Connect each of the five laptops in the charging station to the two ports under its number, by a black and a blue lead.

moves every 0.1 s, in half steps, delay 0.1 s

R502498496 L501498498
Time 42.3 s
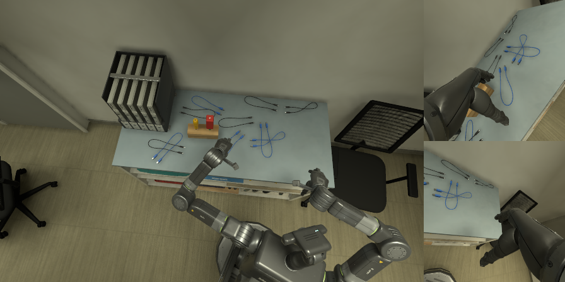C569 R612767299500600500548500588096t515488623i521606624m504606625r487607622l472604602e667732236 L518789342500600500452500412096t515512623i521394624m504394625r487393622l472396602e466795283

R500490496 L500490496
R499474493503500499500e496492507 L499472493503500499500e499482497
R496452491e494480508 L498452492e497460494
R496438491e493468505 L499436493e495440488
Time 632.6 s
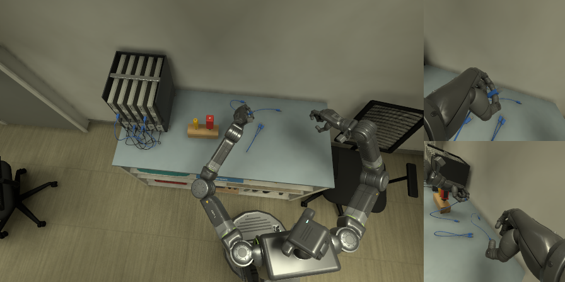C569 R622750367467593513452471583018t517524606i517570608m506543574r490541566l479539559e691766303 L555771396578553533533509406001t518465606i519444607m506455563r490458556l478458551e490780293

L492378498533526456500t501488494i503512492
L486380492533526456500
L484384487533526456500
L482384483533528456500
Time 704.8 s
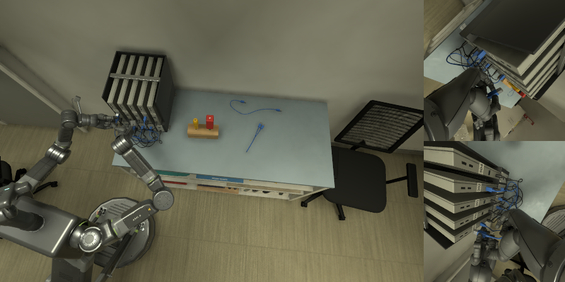C569 R380768373427523565544588519018t517524606i517570607m506544574r490540566l478540559e443771281 L380768382600497500498406466002t517466607i519444607m506454563r490457555l478458551e288803344

R496498500
hold
hold
R482504513505498498500
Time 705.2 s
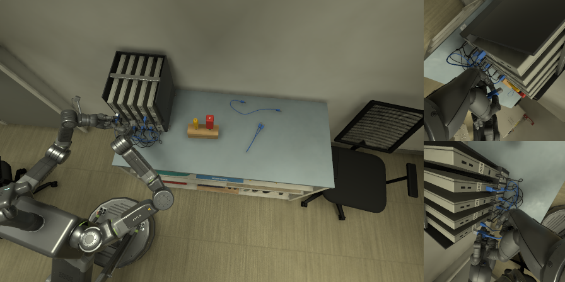C569 R380768373427523565544588519018t517524606i517570607m506544574r490540566l478540559e443771281 L380768382600497500498406466002t517466607i519444607m506454563r490457555l478458551e287803344

R466510525510496498500
R460512528
R470506522504498500500
R481502515
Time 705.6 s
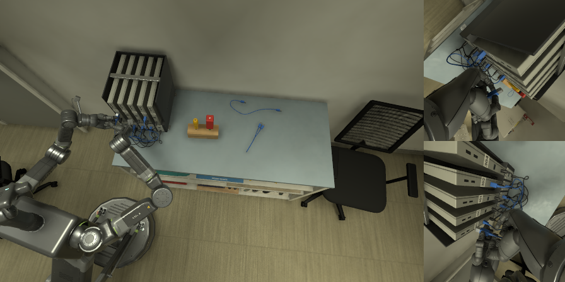C569 R374770378426520564544587523018t517524606i517570607m506544574r490540566l478540559e440773285 L380768383600497500498406466002t517466607i519444607m506454563r490457555l478458551e287803344

R487502507
hold
hold
hold
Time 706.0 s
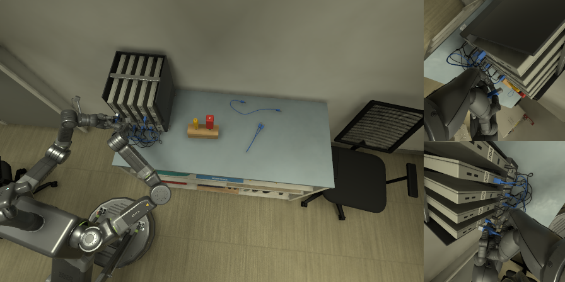C569 R373770379426520564544587524018t517524606i517570607m506544574r490540566l478540559e439773287 L380768382600497500498406466002t517466607i519444607m506454563r490457555l478458551e287803344

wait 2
Rt501505500i501495500
R498496499
hold
Ri500495500
Rt500501500
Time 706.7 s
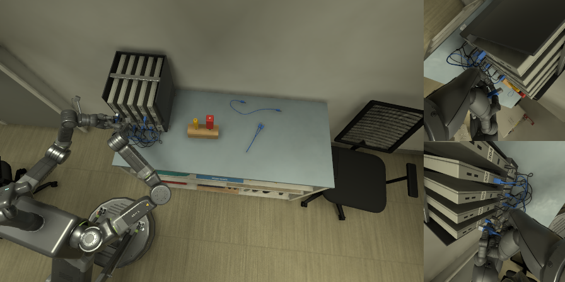C569 R373770379426520564544587524011t517529606i518565607m506544574r490540566l478540559e439773287 L380768382600497500498406466002t517466607i519444607m506454563r490457555l478458551e287803344

Rt500502500i500495500
Rt500503500i501495500
Rt500504500i501495500
Ri500495500
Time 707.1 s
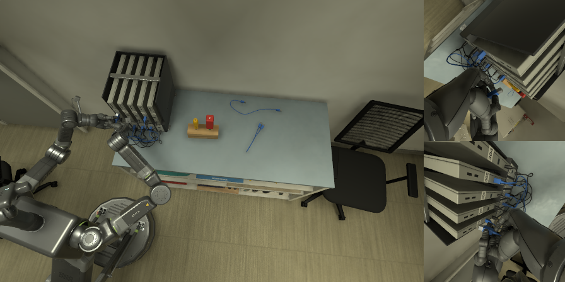C569 R373770379426520564544587524005t517531606i519559608m506544574r490540566l478540559e439773287 L380768382600497500498406466002t517466607i519444607m506454563r490457555l478458551e287803344

Rt500503500i500495500
Rt500503500i499500500
Rt500503500i500501500
Rt500503500
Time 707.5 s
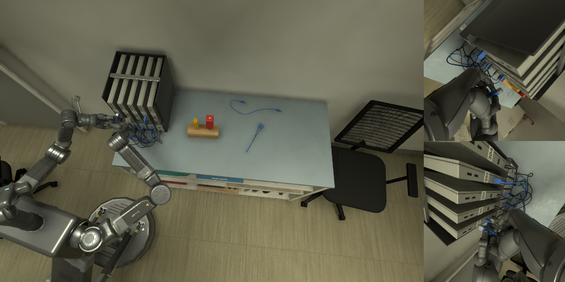C569 R373770379426520564544587524000t517535606i518557608m506544574r490540566l478540559e439773287 L380768382600497500498406466002t517466607i519444607m506454563r490457555l478458551e287803344

Rt500503500
Rt500499500i500499500
Rt501503498i501495498m500500499r500500499l501500499
Rt501505496i501492496m500500497r500500497l501500497
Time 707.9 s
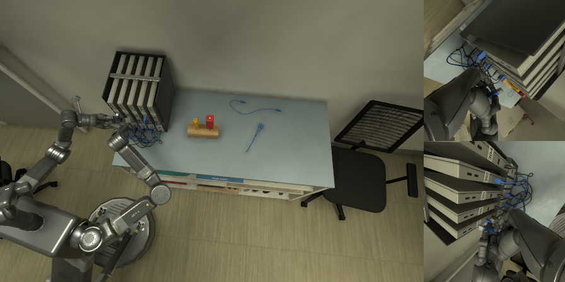C569 R373770379426520564544587524000t517536607i518557608m506544574r490540566l478540559e439773287 L380768382600497500498406466002t517466607i519444607m506454563r490457555l478458551e287803344

Rt501504497i501494497
Rt501504498m500500497r500500497
Rm500500497r500500497l501501498
Rt501505498i501495498m500500497l501501498
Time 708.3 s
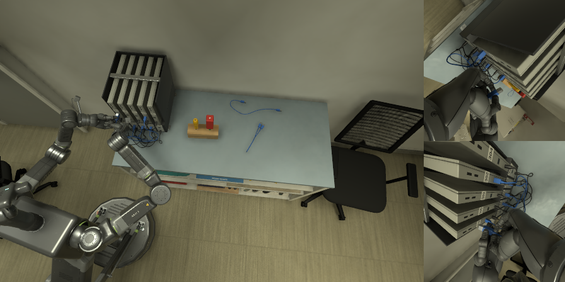C569 R373770379426520564544587524000t518537605i519555607m507544570r490540562l479540555e439773287 L380768382600497500498406466002t517466607i519444607m506454563r490457555l478458551e287803344

Rm500500497r500500497l500501498
Rm500500497r500500497l500500498
Rt501506497i501494497m500500497l500500498
Rm500500497r500501497l500501498
Rm500500497l500501498
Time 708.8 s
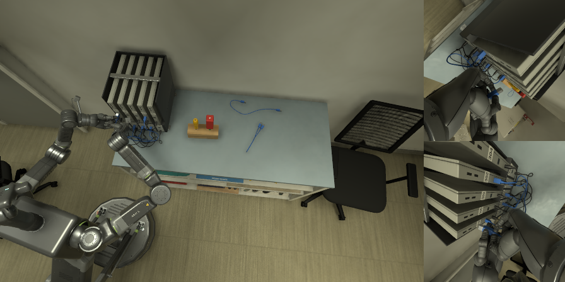C569 R373770379426520564544587524000t518538606i519555607m507544565r490541558l478541552e439773287 L380768382600498500498406466002t517467608i519444607m506454563r490457555l478458551e287803344

R499496497t501507497m500501498
Ri502493497m500501498r500501499
hold
Rt501507496i501492495r500501499
Ri500491495r500501499 Lt501493497
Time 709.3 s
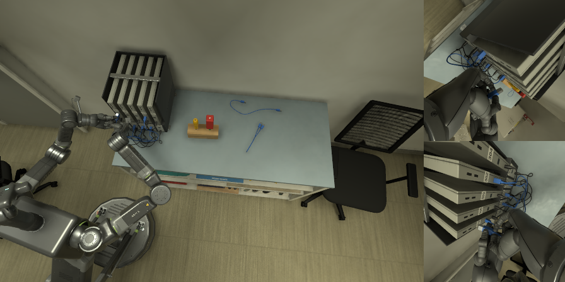C569 R373770379426520564544587524000t518539606i520555608m507545563r490542557l478542551e439773287 L380768382600498500498406466002t517467608i519445607m506454563r490457555l478458551e287803345

Rt501508496 Li501505497
hold
Ri502491495
Lt501494497
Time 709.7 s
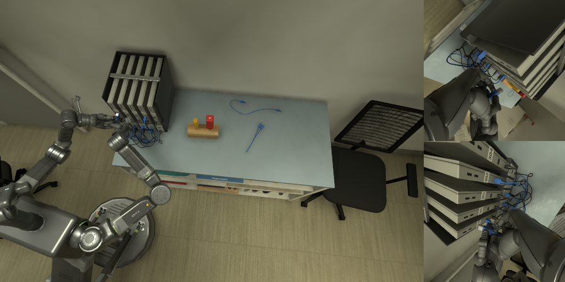C569 R373770379426520564544587524000t518539606i519555608m507545563r490543556l478542551e439773287 L380768382600498500498406466002t517467608i519445607m506454563r490457555l478458551e287803344

Rt501509496
Ri501490494 Lt501493497
Rt501509495
Ri502489494
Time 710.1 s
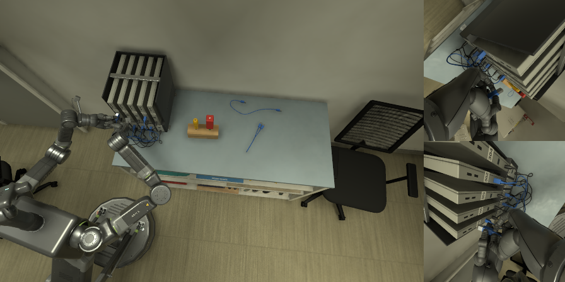C569 R373770379426520564544587524000t518539606i519555608m507545563r490543556l478542551e439773287 L380768382600498500498406466002t518467608i519445607m506454563r490457555l478458551e287803344

Rt501509495
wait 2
Rt501510494i502489493
hold
Rt501511494 Lt500495498i501504498
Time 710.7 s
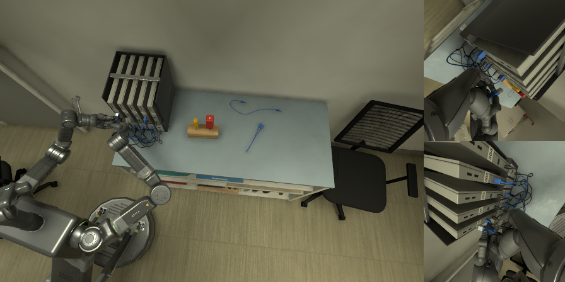C569 R373770379426520564544587524000t518539606i521555609m507545563r490543556l478542551e439773287 L380768382600497500498406466003t518467608i519445606m506454563r490457555l478458551e287803345

Ri500488492 Lt500498499i500501499
Lt500500499i500499500
Lt501501499
Lt501502499i500498500
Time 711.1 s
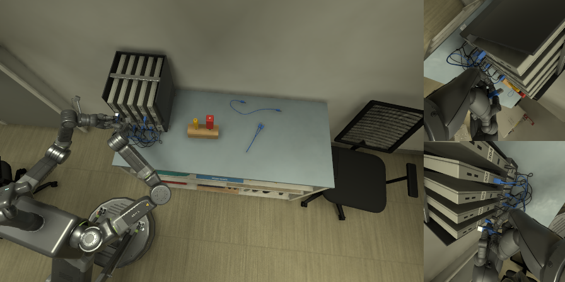C569 R373770379426520564544587524000t518540605i520554608m507545563r490543556l478542551e439773287 L380768382600498500498406466004t518468608i519444606m506454563r490457555l478458551e287803344

L496498498t500502500i499497500
Lt500505500i499493500m500500501r500501501l500500501
Lt499506499i499492501m500501505r500502504l500501504
Lm500502507l501503504
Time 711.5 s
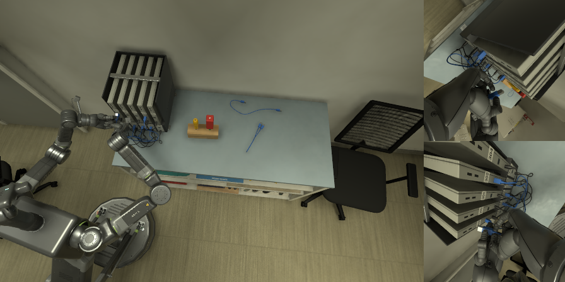C569 R373770379426520564544587524000t518540605i520554608m507545563r490543556l478542551e439773287 L379768382600498500498406466014t517475607i518436607m506455566r490458558l478459553e287803344

Lt499501499m500502508r500502506l500501504
Lt500497500m500500506r500500504
Lt500497500m500500504r500500503l500500502
Lr500500502
